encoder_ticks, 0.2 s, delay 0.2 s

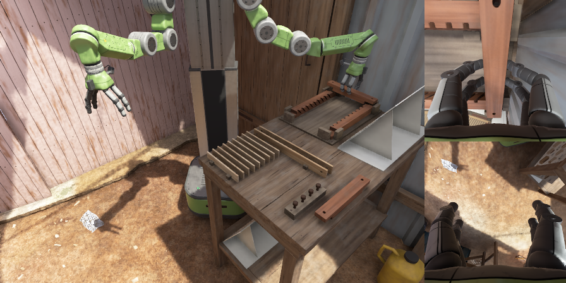R joints 15 5 82 27 115 154 19, 541 -321 266, 0 0 -100, 15 99 0, 126, tips 18 -74 147, 18 74 147, -18 74 147, -18 -74 147. L joints 94 27 27 42 134 122 -4, 27 725 85, -5 -6 -100, -68 73 0, 33, tips 19 24 146, 18 -25 146, -18 -25 146, -18 24 146. Torso joints 795. Base. Camera 1356 198 722, -80 -13 -59, -11 99 -7
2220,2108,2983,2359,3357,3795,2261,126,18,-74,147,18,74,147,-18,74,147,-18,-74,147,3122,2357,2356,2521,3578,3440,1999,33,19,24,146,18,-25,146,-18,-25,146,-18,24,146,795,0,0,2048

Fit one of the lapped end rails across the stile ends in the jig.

2220,2108,2984,2359,3357,3795,2261,126,18,-74,147,18,74,147,-18,74,147,-18,-74,147,3124,2385,2311,2506,3608,3387,2029,19,18,-5,132,18,16,125,-18,17,124,-18,-16,125,795,0,0,2048
